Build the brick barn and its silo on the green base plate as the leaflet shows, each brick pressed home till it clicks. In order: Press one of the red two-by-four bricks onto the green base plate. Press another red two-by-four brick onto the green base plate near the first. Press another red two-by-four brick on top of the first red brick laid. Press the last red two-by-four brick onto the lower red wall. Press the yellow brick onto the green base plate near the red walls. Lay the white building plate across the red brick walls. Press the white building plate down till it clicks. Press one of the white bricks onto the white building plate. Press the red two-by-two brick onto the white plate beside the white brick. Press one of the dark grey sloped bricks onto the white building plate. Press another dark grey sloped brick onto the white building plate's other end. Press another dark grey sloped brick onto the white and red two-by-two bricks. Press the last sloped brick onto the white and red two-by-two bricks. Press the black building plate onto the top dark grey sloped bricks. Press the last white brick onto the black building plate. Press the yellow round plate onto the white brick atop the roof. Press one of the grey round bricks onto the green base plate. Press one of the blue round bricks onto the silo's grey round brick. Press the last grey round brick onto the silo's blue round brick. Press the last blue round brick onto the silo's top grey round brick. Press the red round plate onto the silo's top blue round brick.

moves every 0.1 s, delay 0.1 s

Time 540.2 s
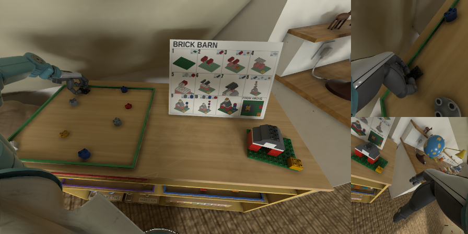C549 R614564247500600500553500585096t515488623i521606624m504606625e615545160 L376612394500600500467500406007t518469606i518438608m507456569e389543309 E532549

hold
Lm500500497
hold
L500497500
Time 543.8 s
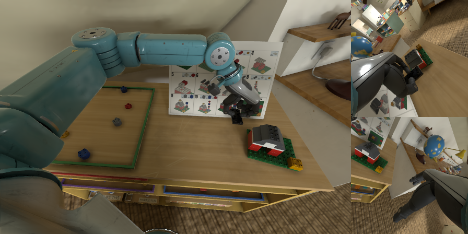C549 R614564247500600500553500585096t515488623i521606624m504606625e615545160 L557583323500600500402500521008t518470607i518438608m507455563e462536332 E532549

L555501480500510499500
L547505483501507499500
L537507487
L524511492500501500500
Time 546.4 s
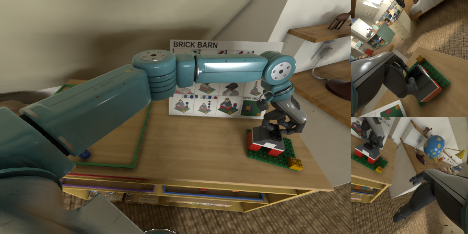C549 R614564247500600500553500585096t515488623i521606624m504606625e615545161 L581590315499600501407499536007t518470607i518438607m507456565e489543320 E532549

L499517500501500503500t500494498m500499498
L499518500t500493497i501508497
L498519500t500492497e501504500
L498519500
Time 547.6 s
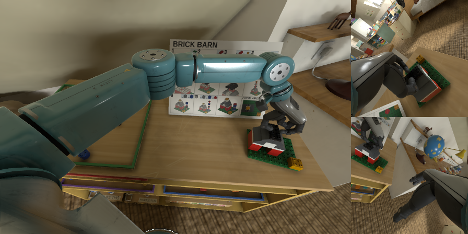C549 R614564247500600500553500585096t515488623i521606624m504606625e615545160 L581591315500600501406500535011t518471606i518436606m507455563e488542321 E532549

L500495500i499496501m500501506
L500490500499500500500i499497501
L500487500m500500506
L500489500i500499501m500500505
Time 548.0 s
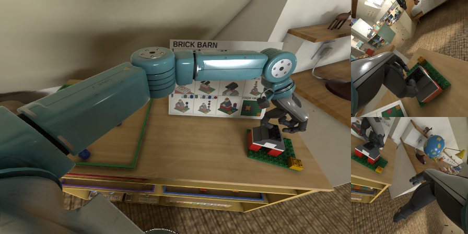C549 R614564247500600500553500585096t515488623i521606624m504606625e615545160 L581587315500600500406500535016t517475606i517432607m507456569e488541321 E532549

L500493500t500500501m500501505
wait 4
Li500499500
Lt500502504i499496506m499500505
Lt500511513i500485515m499498521
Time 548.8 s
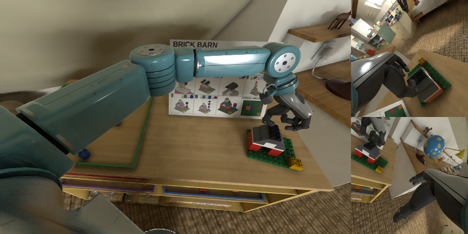C549 R614564247500600500553500585096t515488623i521606624m504606625e615545160 L581585315500600500406500535016t517475607i517431608m507457574e488540321 E532549

Lt500524517i501472516m498477542
Lt499531512i506472510m500445544
Lt500526504i505480502m501446529
Lt498515499i506492499m502463510
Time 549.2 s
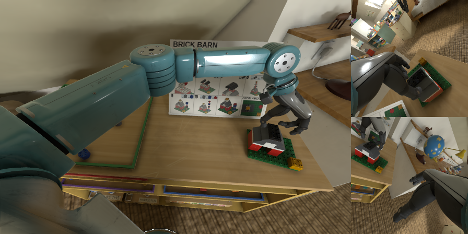C549 R614564247500600500553500585096t515488623i521606624m504606625e615545160 L581585315500600500406500535075t517502624i520400625m505423622e488540321 E532549

Li503497499m501481500
hold
hold
Li500499500
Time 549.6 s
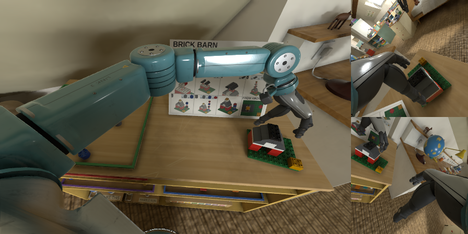C549 R614564247500600500553500585096t515488623i521606624m504606625e615545160 L581585315500600500406500535096t516512623i524395624m506395625e488540321 E532549

hold
hold
hold
L492494500t500498501i500503501m500503500
L482488501t500492501i500508501m500509500
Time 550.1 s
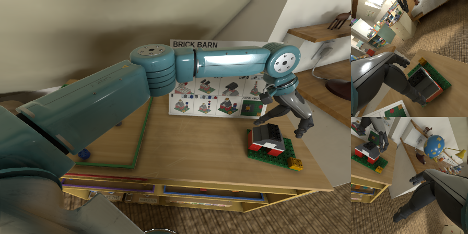C549 R614564247500600500553500585096t515488623i521606624m504606625e615545160 L580585315500600500406500535096t515512623i524394624m506394625e487539322 E532549

L464486504500499500500t500489501i500511501m500513500e463489521
L448489506500497500500t500487501i500512500m500513500
L437493508500496500500t500490501i500511500m500513501
L434497509500496500500i500511500m500512500
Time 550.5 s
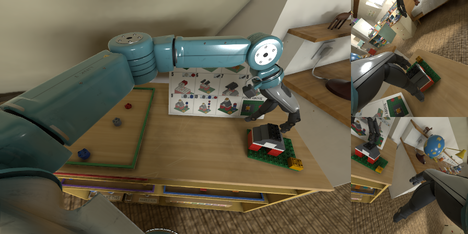C549 R614564247500600500553500585096t515488623i521606624m504606625e615545160 L563580316501600501405500533078t515501624i524408625m506408625e466536331 E532549

L433499511499497501500i500512500m500512500e433499511
L433501513499498501500t499499498i500511500m500506500e434499504
L434501515t499494499i500505500m500505500e434502498
L434502515499499501500t500492499i500504500m500504500e435504492
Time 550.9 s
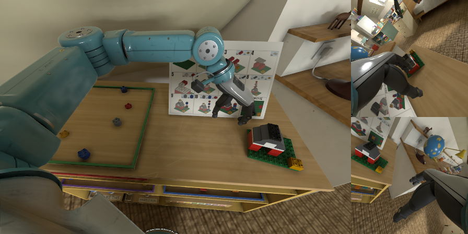C549 R614564247500600500553500585096t515488623i521606624m504606625e615545160 L535579321501600501404501529059t515495625i524421626m506420625e437536333 E532549

L434503516t500490500e438504487
L434503518t501500500m500501500e439504481
L435504518500499501500t500496500i500503500m500503500e442503476
L435504518500498501500t500496500i501500500m501500500
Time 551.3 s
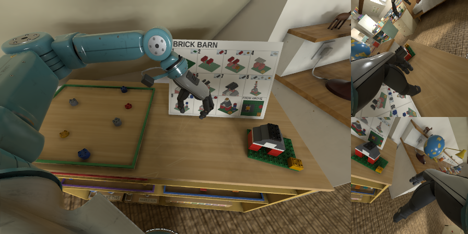C549 R614564247500600500553500585096t515488623i521606624m504606625e615545160 L507580328501600500404501528049t515488625i524424626m506424625e411538325 E532549

L434504517500497501500t500496500i500501500m500501500
L434504517500497501500t500492499i500503499m500503499
L434505515499496501500t500498500i500499500m500499500
L435505514499494500500
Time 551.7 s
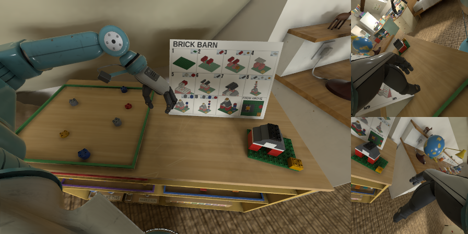C549 R614564247500600500553500585096t515488623i521606624m504606625e615545160 L479582335500600500403500523040t515482624i524426625m506426625e391538310 E532549

L434505511500493500500
L434505509500491501500
L434505505500490501500e474497455
L433505501500489501500e478499454
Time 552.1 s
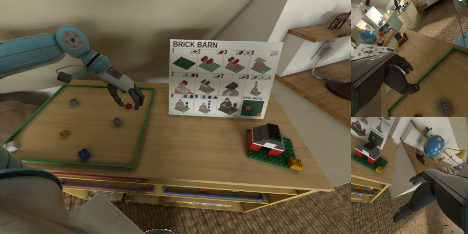C549 R614564247500600500553500585096t515488623i521606624m504606625e615545160 L451584340501600500401501512043t515483625i524424626m506424625e378536291 E532549

L433505498500487501500e482499454
L434506494499486501500
L435507489500485501500
L436506485500485500500
